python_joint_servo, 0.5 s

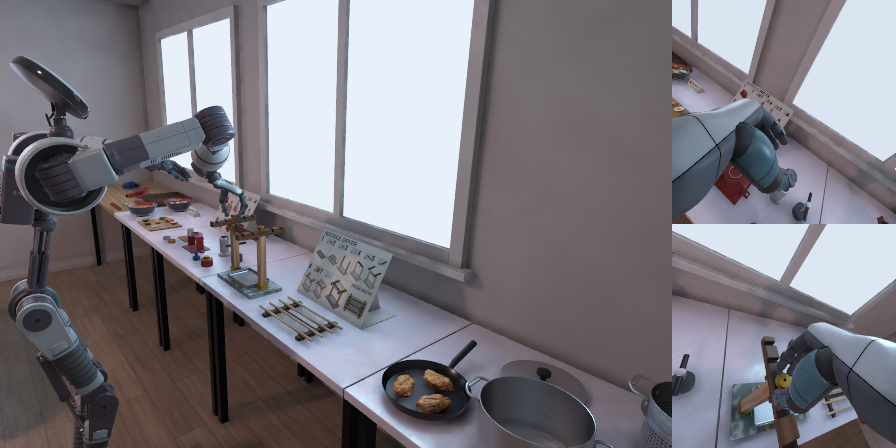R joints 122 13 -119 100 -108 81 -60, 696 57 1109, 0 -1 -100, 86 -52 1, 34, tips 21 31 153, 34 85 155, 9 85 155. L joints 72 97 -65 129 40 -36 126, 616 432 1230, 58 -58 -58, -70 -71 0, 47, tips 21 -24 153, 30 -91 155, 6 -91 154. Torso joints 547. Base. Camera -161 -1717 1577, 62 74 -26, 77 -63 3
right.servo_j([2.137, 0.223, -2.068, 1.749, -1.878, 1.415, -1.043])
right.gripper.move(0.034)
right.move_thumb(0.021, 0.031, 0.153)
right.move_index(0.034, 0.085, 0.155)
right.move_middle(0.009, 0.085, 0.155)
left.servo_j([1.257, 1.692, -1.137, 2.245, 0.703, -0.630, 2.194])
left.gripper.move(0.047)
left.move_thumb(0.021, -0.024, 0.153)
left.move_index(0.030, -0.091, 0.155)
left.move_middle(0.006, -0.091, 0.154)
torso.move(0.547)
base.move(0.000, 0.000, 0.000)

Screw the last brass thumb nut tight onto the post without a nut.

right.servo_j([2.153, 0.404, -2.092, 1.864, -2.044, 0.950, -1.665])
right.move_thumb(0.022, 0.031, 0.153)
right.move_index(0.034, 0.086, 0.155)
left.servo_j([1.257, 1.694, -1.137, 2.244, 0.705, -0.628, 2.193])
left.gripper.move(0.046)
